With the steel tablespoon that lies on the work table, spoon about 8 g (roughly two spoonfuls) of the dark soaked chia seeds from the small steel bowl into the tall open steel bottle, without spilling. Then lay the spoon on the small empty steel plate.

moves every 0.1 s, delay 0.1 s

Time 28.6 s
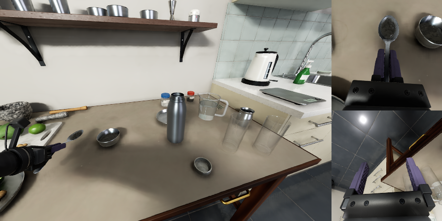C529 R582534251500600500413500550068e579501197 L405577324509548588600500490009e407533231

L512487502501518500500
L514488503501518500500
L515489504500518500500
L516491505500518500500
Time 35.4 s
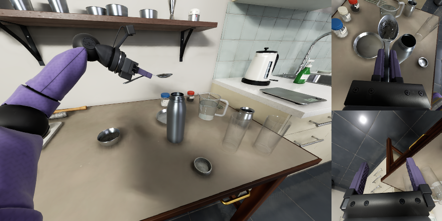C529 R581534251500600500413500550068e578501196 L486521354576547545551500414009e429531292

L505510481502502503500
L503512476502502506500
L502511475502502508500
L501508478502503511500
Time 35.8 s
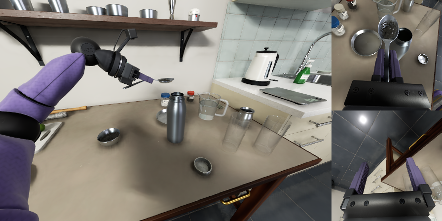C529 R581533251500600500413500550068e578501196 L488525346574550545549505413009e424534288

L500504482503503514500
L502500490504504516500
L503496497505504517500e515487510
L504494501505504517500e517485510
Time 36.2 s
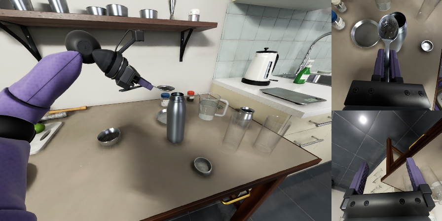C529 R581534251500600500413500550068e578501196 L488527340565561544543518411009e425532289

L505493501506504517500e519484510
L506493499506505517500
L506492498506505517500
L506492499507504517500
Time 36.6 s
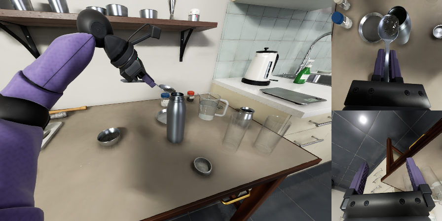C529 R581534251500600500413500550068e578501196 L490525341550573546529535411009e432525292

L506492499507504516500
L507493498507504516500
L508494497507504516500
L508494497508504515500
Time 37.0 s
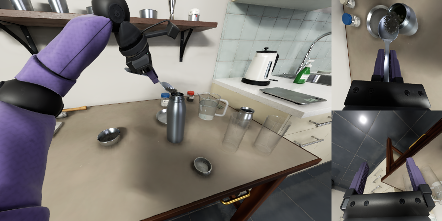C529 R581534251500600500413500550068e578501196 L493521341533579551512550414009e440519295

L508494497508504515500
L508495496508504515500
L508495496508505515500
L509496495508505515500
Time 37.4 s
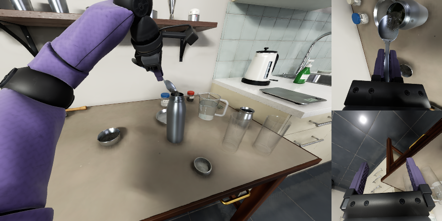C529 R581534251500600500413500550068e578501196 L497519340518579559494560420009e446515295

L509497494508504515500e513491498
L509498494509503514500
L509498493509503514500
L510499492509502515500
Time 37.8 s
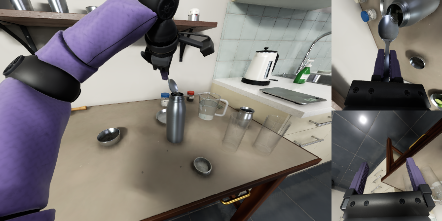C529 R581533251500600500413500550068e578501196 L501518338504573568474566430009e452511295

L509499492509501514500e516491497
L506499495505500508500
hold
L498500499500500500500
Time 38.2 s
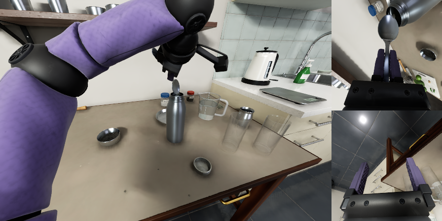C529 R581533251500600500413500550068e578501196 L505518336492565576460568438009e457508294

hold
hold
hold
hold
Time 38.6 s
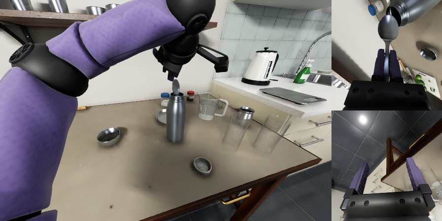C529 R581533251500600500413500550068e578501196 L505518336491565576460567438009e457508293

L498500500
L498501500
hold
hold
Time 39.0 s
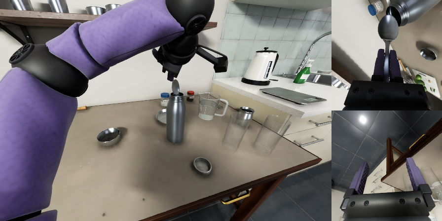C529 R581533251500600500413500550068e578501196 L505518336491565576460567438009e457508294

hold
hold
L494494502496500494500
L490490505493500487500
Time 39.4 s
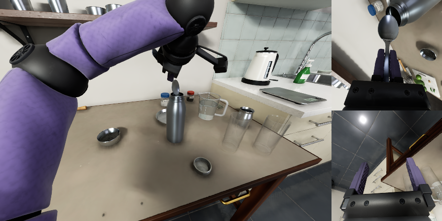C529 R581533251500600500413500550068e578501196 L505518336491565576460567438009e457508294

L488488505492500485500
L488488505491499485500
L490488504491497485500
L491489503492496485500
